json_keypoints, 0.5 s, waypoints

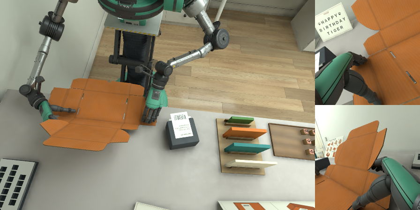R 562 -162 886, -3 86 -51, 86 28 43, 96, tips 20 -12 123, 21 107 124, 3 106 125, -13 107 122, -28 104 102. L 438 153 866, 8 -26 -96, -99 -9 -6, 96, tips 15 15 122, 21 -106 124, 5 -105 125, -12 -108 121, -28 -104 102. Base. Camera 820 230 1689, -45 -3 -89, -17 98 6
{"right": {"points": [565.7, -265.1, 947.7, 512.4, -178.2, 861.8, 612.3, -145.7, 911.2], "thumb": [19.7, -11.8, 123.3], "index": [21.0, 107.2, 123.5], "middle": [3.4, 105.9, 125.0], "ring": [-12.5, 106.7, 121.6], "little": [-28.1, 104.4, 102.2]}, "left": {"points": [428.1, 183.8, 981.3, 380.5, 147.3, 862.3, 495.8, 158.1, 869.4], "thumb": [15.3, 15.0, 121.6], "index": [21.0, -105.9, 124.1], "middle": [5.0, -105.5, 124.5], "ring": [-12.2, -107.7, 121.4], "little": [-28.1, -104.4, 102.2]}, "base": [0.0, 0.0, 0.000]}

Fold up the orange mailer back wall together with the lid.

{"right": {"points": [523.5, -264.1, 959.7, 496.2, -178.4, 861.4, 580.6, -146.4, 934.3], "thumb": [3.4, -13.2, 120.9], "index": [21.1, 105.6, 124.3], "middle": [3.5, 105.4, 125.3]}, "left": {"points": [431.2, 185.9, 960.1, 381.6, 149.6, 842.9, 492.7, 159.7, 845.9], "thumb": [14.8, 7.7, 123.6], "index": [21.1, -105.7, 124.2], "middle": [0.5, -108.8, 126.5], "ring": [-12.7, -106.7, 121.8]}, "base": [-0.3, -0.8, 0.000]}
